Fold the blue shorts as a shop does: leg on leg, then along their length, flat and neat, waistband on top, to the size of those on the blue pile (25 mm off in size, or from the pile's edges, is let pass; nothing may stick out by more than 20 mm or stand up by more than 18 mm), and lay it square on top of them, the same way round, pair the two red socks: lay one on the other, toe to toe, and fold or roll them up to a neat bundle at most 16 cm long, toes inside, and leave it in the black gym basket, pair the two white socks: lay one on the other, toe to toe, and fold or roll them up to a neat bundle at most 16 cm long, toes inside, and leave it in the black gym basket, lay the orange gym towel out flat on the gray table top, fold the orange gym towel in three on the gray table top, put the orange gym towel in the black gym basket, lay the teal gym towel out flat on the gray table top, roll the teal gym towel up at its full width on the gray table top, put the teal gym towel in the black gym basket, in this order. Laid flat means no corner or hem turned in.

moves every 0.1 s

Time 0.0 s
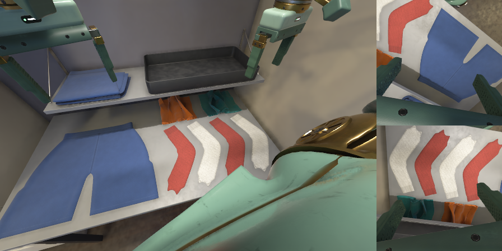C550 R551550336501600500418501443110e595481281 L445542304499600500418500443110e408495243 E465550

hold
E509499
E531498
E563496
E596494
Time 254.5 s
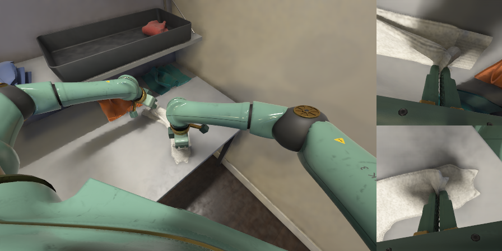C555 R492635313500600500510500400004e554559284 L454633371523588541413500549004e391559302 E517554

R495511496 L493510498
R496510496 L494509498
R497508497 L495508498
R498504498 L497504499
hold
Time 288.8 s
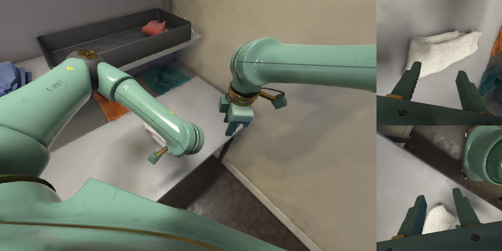C555 R531593308500600500492500400041e595527276 L480616314472584547457446572054e434551322 E517554

L485492509487500492500
L486492511487500492505
L487493512487500492500
L488494513487500492503
L489495514488500492500
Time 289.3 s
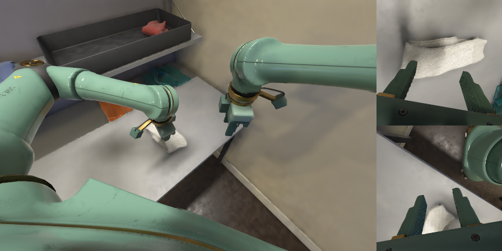C555 R531593308500600500492500400041e595527276 L472612320486596523451473583066e408553315 E517554

L490495514489500493504
L490496513490500493500
L492498513491500494500
L493499511492500495500
L495499509493500496500
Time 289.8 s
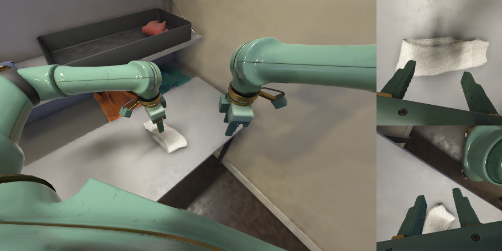C555 R531593308500600500492500400041e595527276 L467610327498600504449496586070e398553309 E517554

L497499505496500498500
L499499502499500499503
L500500500
hold
hold
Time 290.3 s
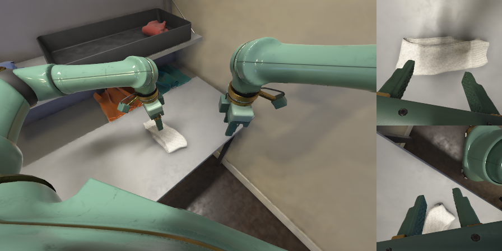C555 R531593308500600500492500400041e595527276 L466610329500600500449500586073e397553308 E517554

hold
L501509504500496501500
L502520508500492501500
L503529510500488500500
L503534510500487500500e507521499
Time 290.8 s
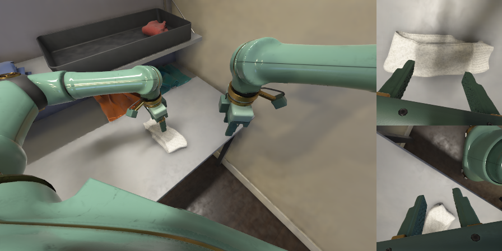C555 R531593308500600500492500400041e594527276 L467620332499600500438500578073e399556309 E517554

L502536508501489500500
L502535505501492500500
L502531502501495499500
L502525500
L501514500
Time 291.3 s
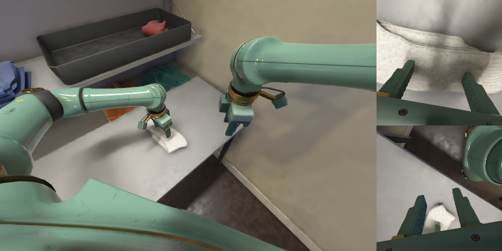C555 R531592307500600500492500400041e595527276 L468636334500600500430500571073e403566307 E517554

L500504500500500500500
hold
L500499499500500500497
L500500499
L500503500
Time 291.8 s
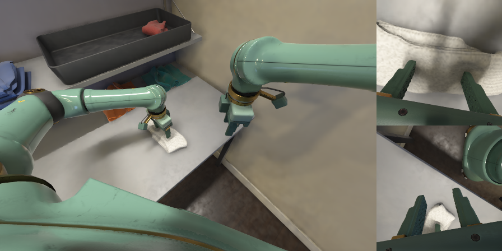C555 R531592307500600500492500400041e595527276 L468637334500600500430500571070e403567307 E517554

L500506500
L500507500
L500507499
L500505499500500500503
L500503499500500500495
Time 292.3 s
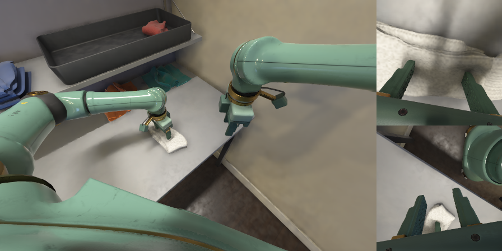C555 R531592307500600500492500400041e595527276 L468640335500600500430500571072e404568307 E517554

hold
hold
hold
L499502500500500500492
hold
L499503499500500501495
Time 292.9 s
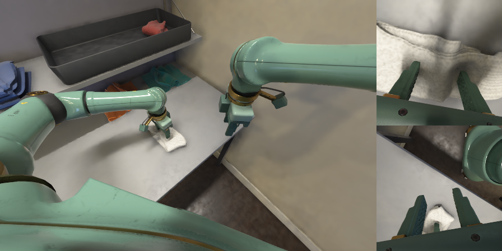C555 R531592307500600500492500400041e594527276 L469640335500600500430500571058e403568307 E517554

hold
L499502499500500500492
hold
L499503500500500500494
hold
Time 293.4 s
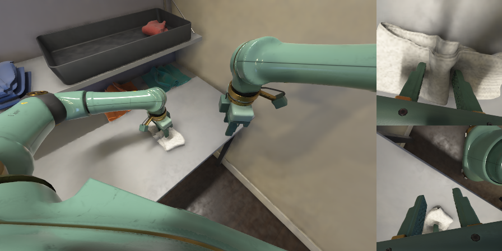C555 R531592307500600500492500400041e595527276 L469640335500600500430500571041e403568307 E517554

L499503499500500501493
hold
L499503499500500500493
hold
L499503499500500500492
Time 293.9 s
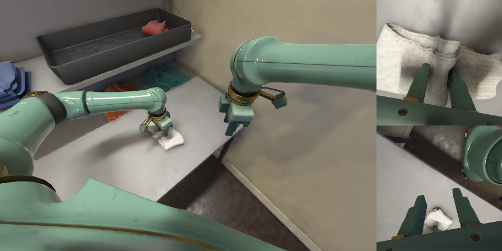C555 R531592307500600500492500400041e595527276 L469640335500600500430500571030e403568307 E517554

hold
L499503500500500501491
hold
L499503499500500500492
hold
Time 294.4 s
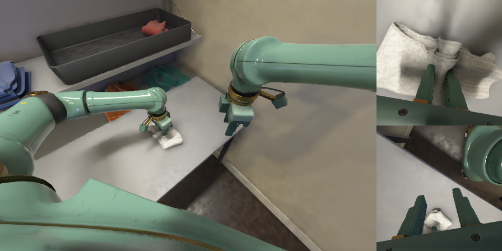C555 R531592307500600500492500400041e594527276 L468640335500600500430500571015e403568307 E517554

L499503499500500500493
hold
L499502499500500501493
L499503499500500501493
L500503499500500500493
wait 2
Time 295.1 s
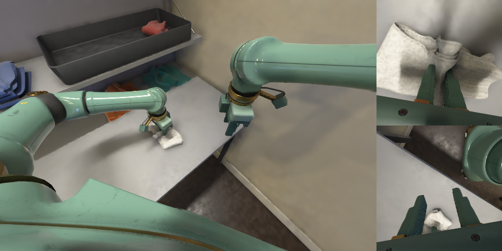C555 R531592307500600500492500400041e594527276 L469640334500600500430500571013e403568307 E517554

hold
L499503499
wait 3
L499495499
L499487499
L499481500499501501500
L499476500
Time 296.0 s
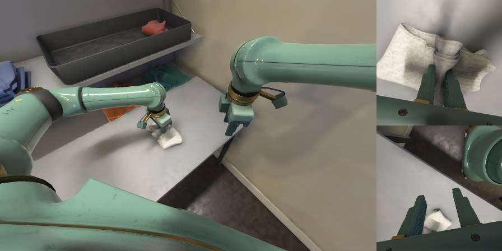C555 R531592307500600500492500400041e595527276 L468633334500600500430500572013e403566307 E517554

L499473500
L500472500500501500500
L500470501501503500500
L499468501502505500500
L499466501503506500500
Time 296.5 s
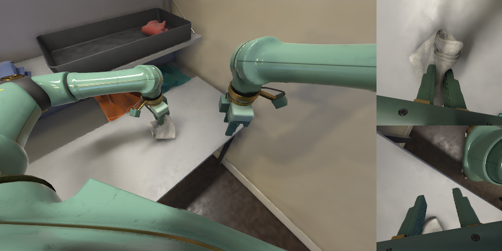C555 R531592307500600500492500400041e595527276 L468617335500600502434498575013e400558309 E517554

L499465501503507500500
L499463502503507500500
L499462502502507499500
L499461501502508499500
L498460502503508500500
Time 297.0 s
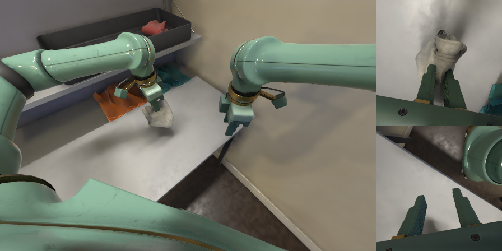C555 R531592307500600500492500400041e595527276 L467596336502600508445495583013e397548309 E517554

L498460502504509500500
L498459503505510500500
L497460504507512500500
L497460503507513499500
L497461503507513499500
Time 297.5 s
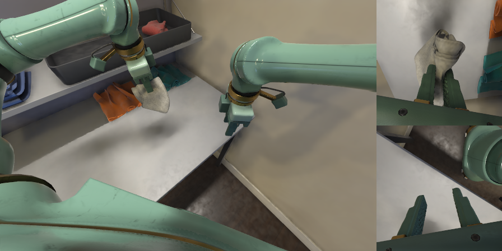C555 R531592307500600500492500400041e595527276 L466573337506598518464485592013e395538309 E517554

L497461504507513500500
L497463504507512500500
L497464504507511500500
L496465504507511500500
L496467504507511499500
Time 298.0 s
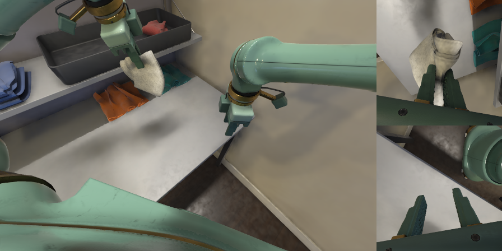C555 R531592307500600500492500400041e595527276 L464553340512595529484473595013e393530307 E517554

L496469504506510499500
L496471504505509500500
L497474503505509500500
L498476502505508500500
L497478503505507500500
